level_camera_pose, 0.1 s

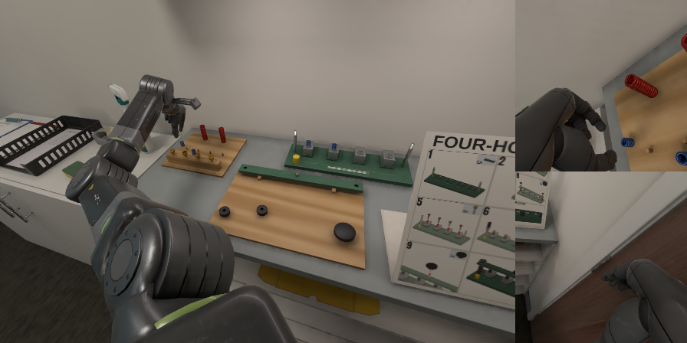R 450 181 -258, 0 100 0, 88 0 47, 96, tips 15 -12 123, 21 106 124, 4 106 125, -13 107 122, -28 104 102. L -320 419 722, -26 97 1, -8 -1 -100, 16, tips 15 -26 124, 15 -69 126, 7 -44 74, -10 -40 66, -21 -39 60. Base. Head 62 39. Camera 492, -5 66 75, 100 7 0
R612545185500600500588500547096t500500500i500500500m500500500r500500500l500500500 L420605431474597501492499400016t500500500i500500500m500500500r500500500l500500500 B500500500 E500500

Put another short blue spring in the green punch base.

L420609431474597502492500400016i499500500m499500500r500499500l499500500 E499500
